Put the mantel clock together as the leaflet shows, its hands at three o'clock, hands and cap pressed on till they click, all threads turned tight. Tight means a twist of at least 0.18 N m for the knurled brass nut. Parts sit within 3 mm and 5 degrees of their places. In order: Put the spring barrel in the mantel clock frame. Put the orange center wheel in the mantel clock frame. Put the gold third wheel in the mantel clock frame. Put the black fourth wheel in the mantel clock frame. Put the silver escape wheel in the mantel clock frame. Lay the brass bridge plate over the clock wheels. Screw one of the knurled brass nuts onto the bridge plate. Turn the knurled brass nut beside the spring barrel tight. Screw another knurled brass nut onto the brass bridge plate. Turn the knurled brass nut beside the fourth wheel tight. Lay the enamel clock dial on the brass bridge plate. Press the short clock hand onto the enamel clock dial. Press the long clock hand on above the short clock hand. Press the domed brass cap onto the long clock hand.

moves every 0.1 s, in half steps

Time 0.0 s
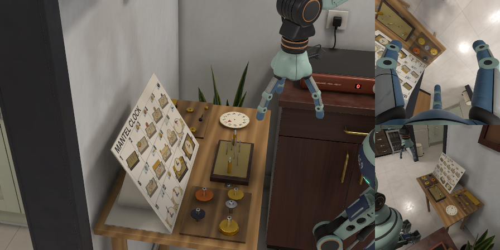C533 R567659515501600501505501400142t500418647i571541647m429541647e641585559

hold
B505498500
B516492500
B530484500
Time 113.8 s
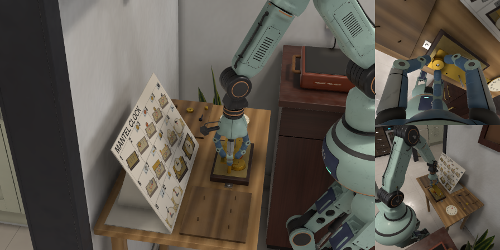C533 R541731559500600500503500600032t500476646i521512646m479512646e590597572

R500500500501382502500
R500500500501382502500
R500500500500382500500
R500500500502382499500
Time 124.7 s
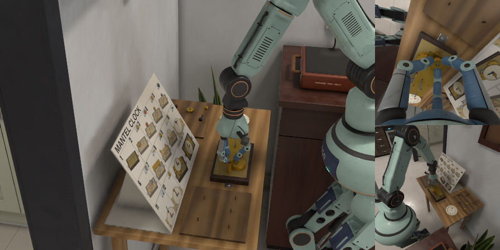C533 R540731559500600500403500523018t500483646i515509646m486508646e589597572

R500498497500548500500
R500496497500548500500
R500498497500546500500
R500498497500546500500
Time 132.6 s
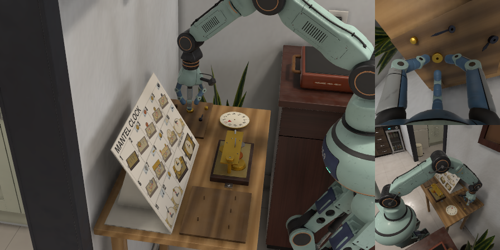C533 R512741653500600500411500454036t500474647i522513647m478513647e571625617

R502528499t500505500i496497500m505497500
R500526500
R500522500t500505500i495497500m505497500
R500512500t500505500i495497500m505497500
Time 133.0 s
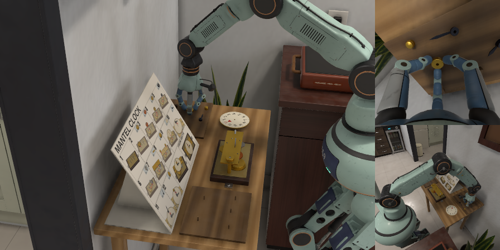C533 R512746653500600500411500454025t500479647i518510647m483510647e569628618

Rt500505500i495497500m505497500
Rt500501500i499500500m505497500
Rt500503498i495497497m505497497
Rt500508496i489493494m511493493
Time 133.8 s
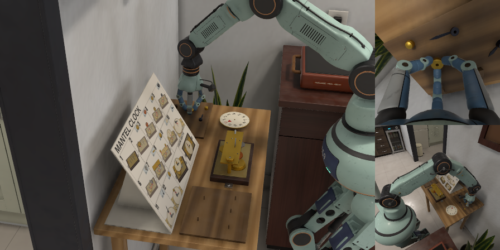C533 R512746653500600500411500454020t500481646i516509646m486508646e569628618

R500486500t500512495m514493492
R502468499i485491492m515492492
R505440493
R509418487500496500500t500513494i485490491m515492491
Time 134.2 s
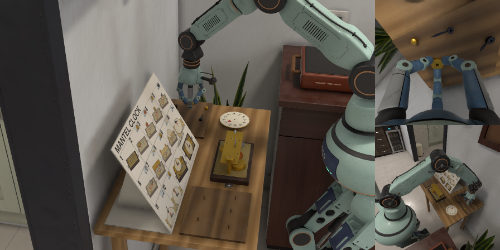C533 R512737652499600500411499454019t500481646i515509646m486508646e572623616

R519424470502474499500
R529442454500448497500
R537464436499422498500
R547482425500406500500
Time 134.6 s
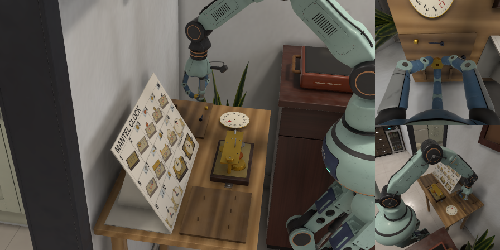C533 R519726641499600500440500420019t500481646i516509646m486508646e579611609

R553492415502398499500
R555496410502396499500
R555500408500396497500
R556502409499396498500
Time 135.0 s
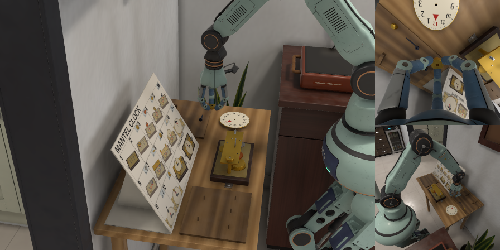C533 R531725621500600501514501401019t500481646i516509646m486508646e586600599

R555502410499398498500
R556500409500398500500
R553500412500400500500
R550500420500408500500
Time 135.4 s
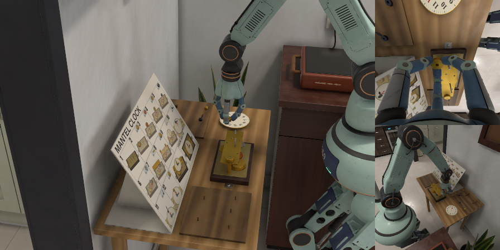C533 R543725602499600500578501438019t500481646i516509646m486508646e594594590

R537504442499432498500
R519506467499460498500
R508506485499480498500
hold
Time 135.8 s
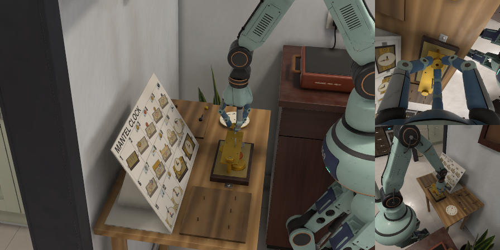C533 R548726596500600500592500462019t500481646i516509646m486508646e596592587

hold
R500500500500500500500
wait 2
R502502499
R503506497
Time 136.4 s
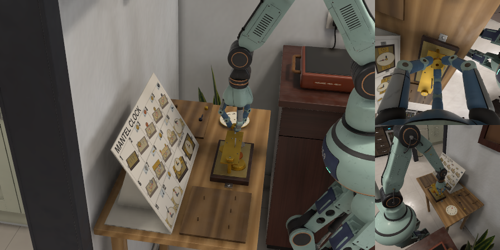C533 R548727595500600500592500462019t500481646i516509646m486508646e596592587

R503510497
R500510500
R500510500
R500510500
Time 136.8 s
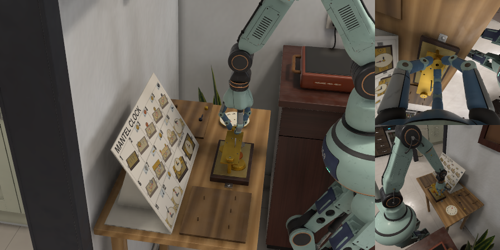C533 R548729595500600500592500462019t500481646i516509646m486508646e595593587

R500510500
R500510500
Rt500514493i485489491m515492492
R500498500
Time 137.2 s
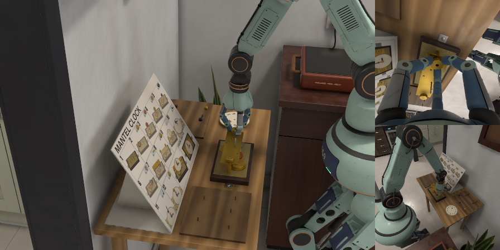C533 R548730595500600500592500462019t500482646i516508646m486508646e593594587

hold
hold
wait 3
R500500500500546500500
R500500500500592500500
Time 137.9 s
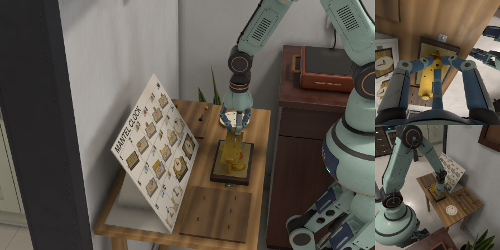C533 R548730595500600500586500449019t500482646i516508646m486509646e594594587

R500500500500608500500
R501500502500610500500
R501500502497610500500
R503500500497610500500i485491492m515491492
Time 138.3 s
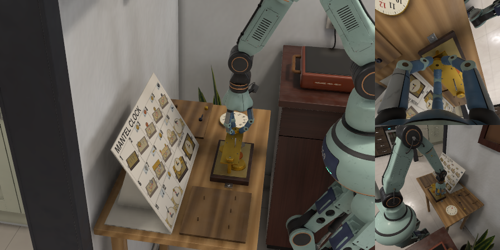C533 R548730595500600500521500402019t500482646i516508646m486509646e594594587

R503500500499610498500
R502500499499612498500
R502502499500610500500
R503502500500610500500
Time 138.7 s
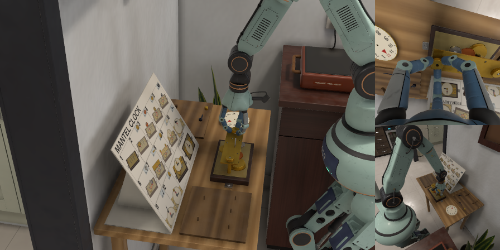C533 R548730595500600500442500419019t500482646i515509646m485509647e594594587

R502500499499610498500
R502500499499612498500
R502502499500610500500
R502502499498610501500
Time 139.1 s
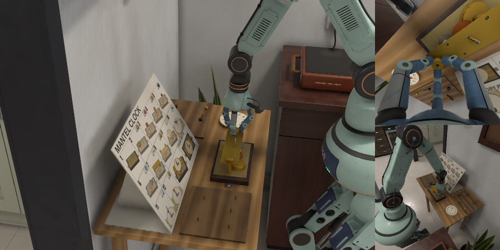C533 R548730595500600501401500488019t500482646i515509646m485509647e593594587

R502500499497612500500
R502500499497612500500
R502502499500610500500
R502500499500612500500
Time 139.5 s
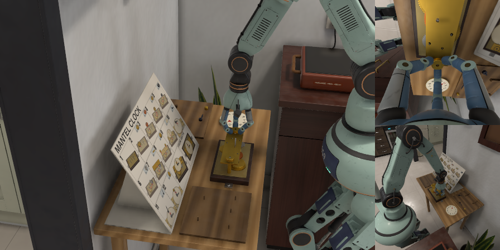C533 R548730596500600500425500566019t500482646i516509646m485509647e593594587

R502500499497610500500
R502502499497610500500t500512495m516490491
R500502497500610500500
R500500497500612500500
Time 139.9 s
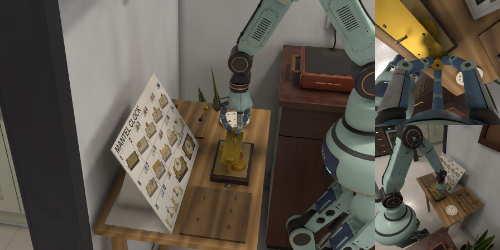C533 R548730595500600500498500600019t500483646i516509646m486509647e593594587

R502500499498610501500
R500502500497612500500
R500502500499612498500
R500502500500610500500t500509496i487493494m511492494
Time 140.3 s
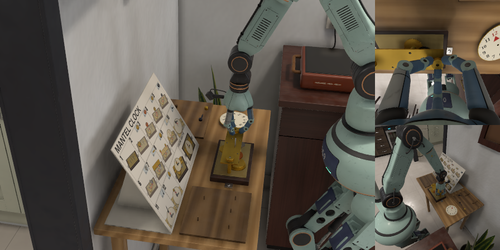C533 R548730595500600500573500568019t500482646i516508646m486509646e593594587

R500502500500610500500t500503498i496498498m504497498
R500502500500602500500t500499500i501501500m499501500
R500502500500562500500t500498500i503502500m497502500
R500502500500524500500t500496500i504502500m496503500
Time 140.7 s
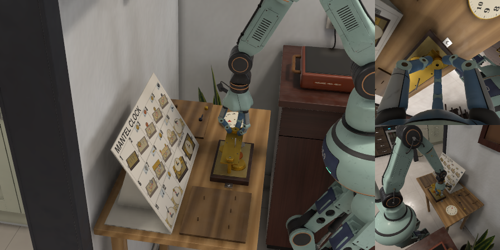C533 R548730595500600500600500507023t500480647i518510647m485510647e593594587

hold
Ri502501500
R500500500500490500500i501501500m498501500
R500500500500450500500m498500500
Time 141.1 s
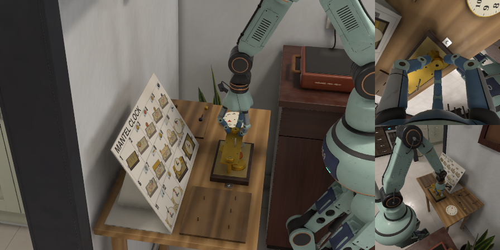C533 R548731595500600500600500507030t500477646i521511647m481512647e593594587

R500500500500406500500
R500500500500384500500
R500500500500384500500
R498500501501384502500
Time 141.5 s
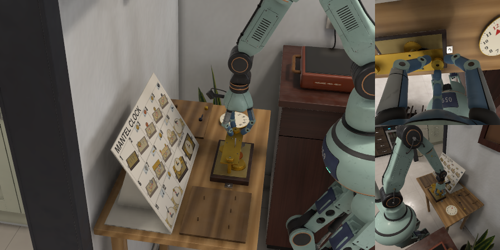C533 R548731595500600500565500576031t500477646i521511647m480512647e593594587

R498500501501382502500
R500500500500380500500
R500500500502382499500
R500500500503384500500
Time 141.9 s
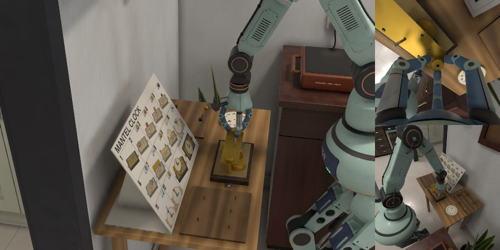C533 R548731595500600500483500598031t500477646i521512647m480512647e593594587

R500500500500380500500
R500500500500382500500
R498500501500382500500
R500500500500382500500
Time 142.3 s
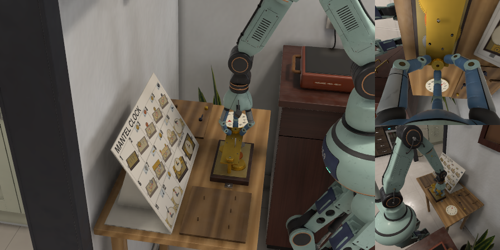C533 R548731595500600500412500548031t500477646i521512647m480512647e593594587

R500500500502382499500
R500500500503382500500
R499500498501382502500
R500500500500384500500
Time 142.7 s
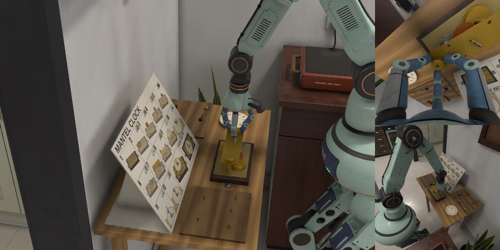C533 R548731595500600500408500461031t500477646i521512647m480512647e593594587

R500500500502382499500
R498500501502380499500
R500500500500382500500
R500500500501382502500
